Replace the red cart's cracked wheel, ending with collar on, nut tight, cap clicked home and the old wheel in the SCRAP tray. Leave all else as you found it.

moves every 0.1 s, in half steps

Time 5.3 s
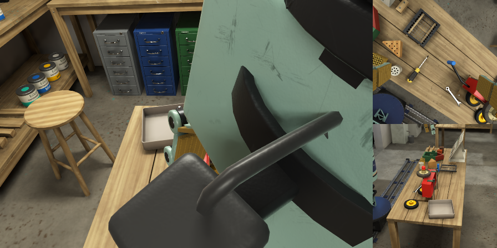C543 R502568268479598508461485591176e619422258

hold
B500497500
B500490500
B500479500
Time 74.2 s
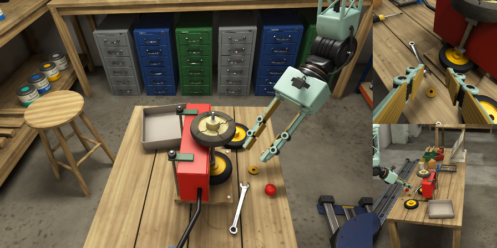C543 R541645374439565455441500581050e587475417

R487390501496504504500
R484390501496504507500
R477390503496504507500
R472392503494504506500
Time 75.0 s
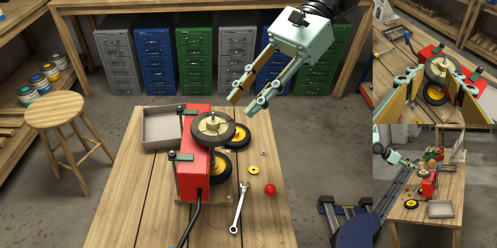C543 R528604375433560457446500584050e612441393

R421496497497502506500
R431522487497502506500
R446538486
R465538484
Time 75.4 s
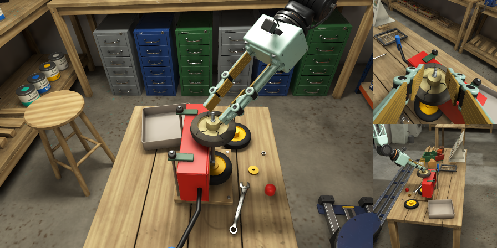C543 R512608373432558456446501584050e603445391

R480528489
R487518490
R496508496
R500504500
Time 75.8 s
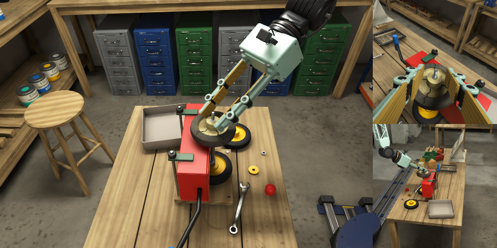C543 R510611371431558456447500585050e598449391

hold
R500500500500500500460
R500500500500500500460
R500500500500500500460
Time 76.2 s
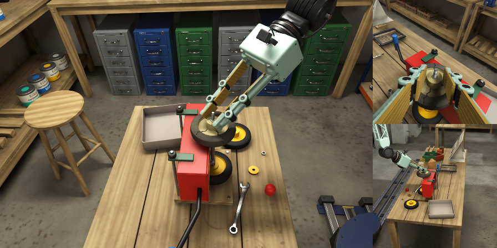C543 R510611371431557456447500585039e598449391

R500500500500500500461
hold
hold
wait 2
R500482500
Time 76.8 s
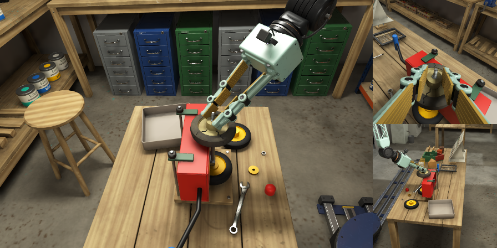C543 R510611371431557456447500585033e598449391

R500460500
R501440499
R500430500
R500430500
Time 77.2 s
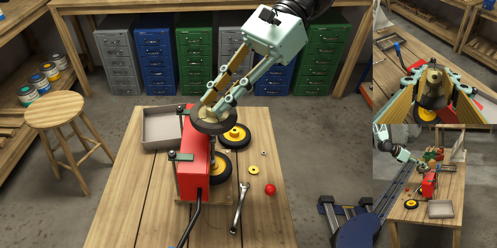C543 R510598371431558457447500585033e607441386

R497434503
R486448520
R474464542
R459482566
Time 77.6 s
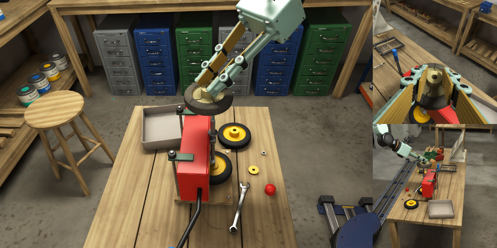C543 R506588377432558456446501584033e614436383

R449496582
R443510590
R441520589501504504500
R443530587
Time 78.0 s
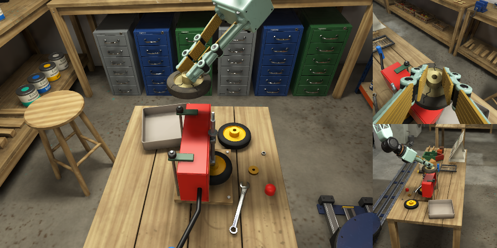C543 R494591396432558455445501584033e608444394

R447540583
R450550580
R451558576
R456566569
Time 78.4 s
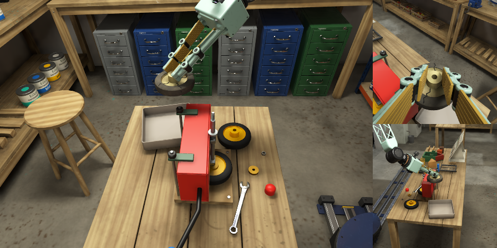C543 R483602414432558455446501584033e599457407

R459574563
R463584556
R469590548
R474596537
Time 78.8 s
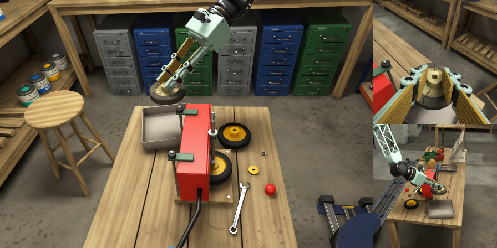C543 R476620425431557455446501584033e589474418

R480600528
R486600520
R493594513
R497572506
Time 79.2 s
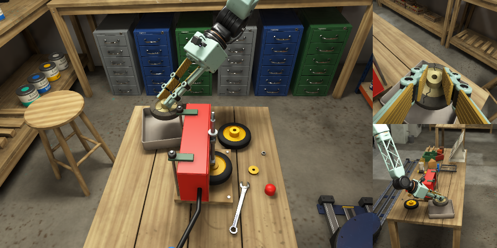C543 R473641429431557456446500584033e581491426

R500548500
R501522499
hold
hold
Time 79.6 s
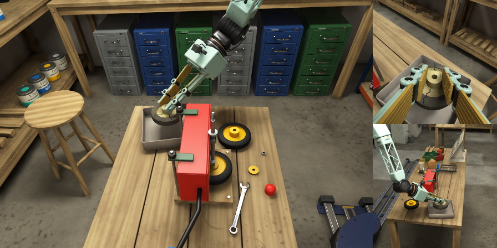C543 R473645429430557457447500585033e579495428

R500514500
R499532499
R499548499
R500552500
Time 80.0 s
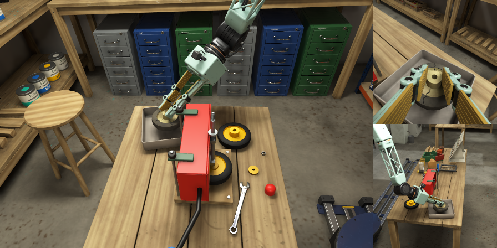C543 R473653429431557457447500585033e577500429

R501544501
R503534500
R501522501
R500516500501500499519
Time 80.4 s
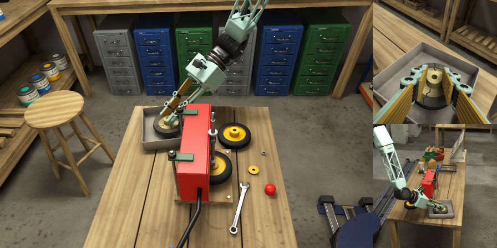C543 R473660429430557457447500585033e575506431

hold
R501504499
hold
R500500500
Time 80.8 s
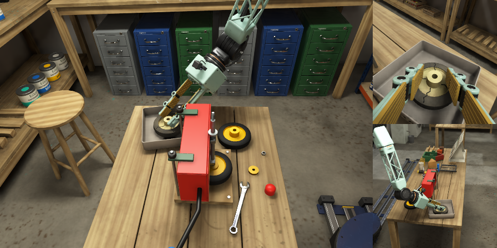C543 R473660429430557457447500585052e574507431

hold
hold
hold
R500480500
R500460500
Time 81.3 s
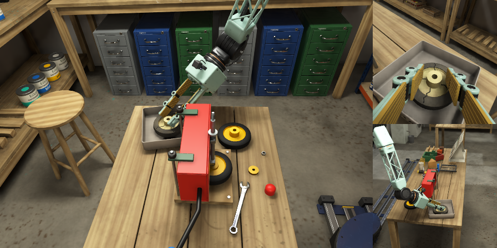C543 R473659429430557457447500585052e575506431

R500446500
R503446500
R520452494
R542464489
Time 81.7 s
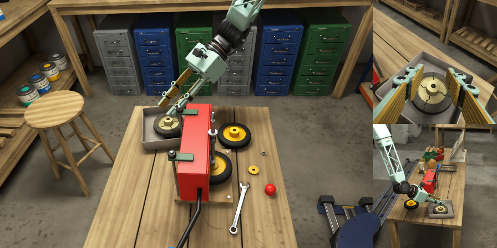C543 R475648429430558457447499585052e579496428

R572480482500500497500
R592490479
R603498474501498496500
R603506474500496494500
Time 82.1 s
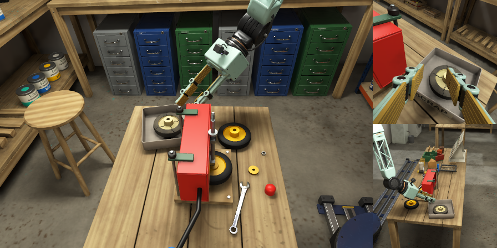C543 R493645425430559459449498586052e586486428

R605510472500496494500
R605512475500496494500
R605516472500496494500
R602518472499496493500
